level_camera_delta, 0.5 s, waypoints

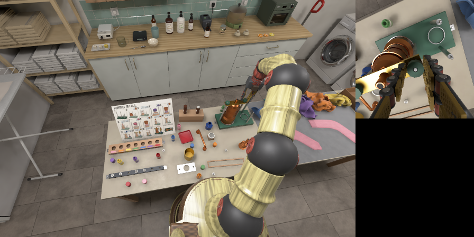R 470 809 672, 0 100 0, 98 0 -19, 30. Base. Camera 1895, 0 85 53, 100 0 0

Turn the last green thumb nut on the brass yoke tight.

R500500500500477500508 B500500500
